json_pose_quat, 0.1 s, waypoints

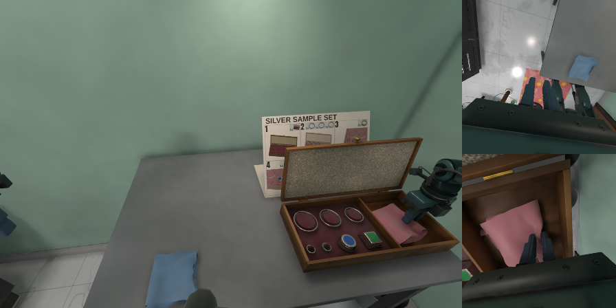R 395 -632 30, 0 -1 -100, 2 -100 1, 12. L 339 349 282, -1 0 -100, 1 -100 0, 16. Base. Head -8 37. Camera 115 -12 568, 79 -11 -60, -13 -99 0
{"right": {"position": [0.395, -0.632, 0.030], "rotation": [0.004, 1.000, 0.010, -0.001], "gripper": 0.012}, "left": {"position": [0.339, 0.349, 0.282], "rotation": [0.001, -1.000, -0.004, 0.005], "gripper": 0.016}, "base": [0.000, 0.000, 0.000], "head": [-0.133, 0.650]}

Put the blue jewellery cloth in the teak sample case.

{"right": {"position": [0.394, -0.636, 0.030], "rotation": [0.000, 1.000, 0.005, -0.001]}, "left": {"position": [0.339, 0.349, 0.281]}, "base": [0.000, 0.000, 0.001], "head": [-0.130, 0.650]}
